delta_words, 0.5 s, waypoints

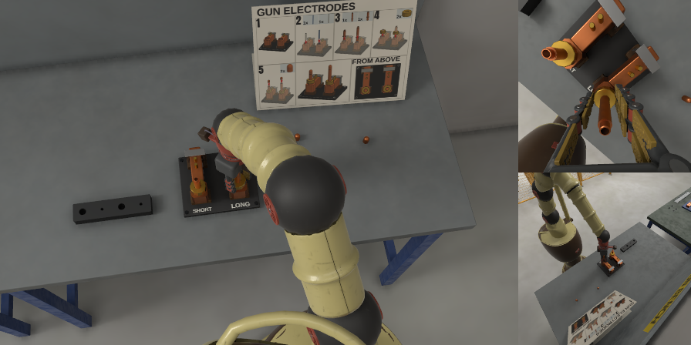R -57 1321 539, 0 100 0, 51 0 86, 38. Camera 1428, 0 92 39, 100 0 0

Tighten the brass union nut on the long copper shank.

R right 1 up 1 cw 22 open 12
